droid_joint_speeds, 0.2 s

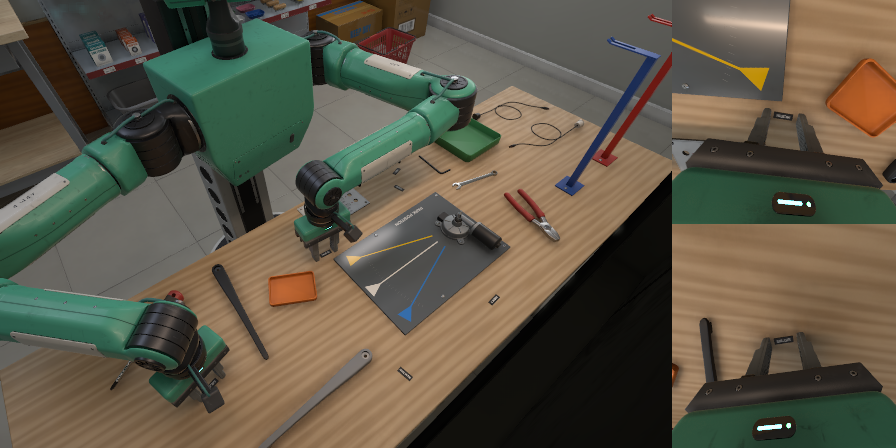R joints 87 79 -86 114 -90 91 -153, 485 -448 12, 1 0 -100, 13 -99 0, 38. L joints 93 6 -92 106 -88 87 -94, 431 -99 12, 0 0 -100, -24 -97 0, 38. Torso joints 507. Base. Camera 798 -430 694, -45 46 -77, 72 69 -2

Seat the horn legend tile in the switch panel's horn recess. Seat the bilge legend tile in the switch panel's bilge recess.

[0.00, 0.00, 0.00, 0.00, -0.01, 0.01, 0.00, 0.66, 0.01, 0.00, 0.00, -0.01, 0.01, 0.01, 0.00, 0.65, -0.001, 0.000, 0.000, 0.00]
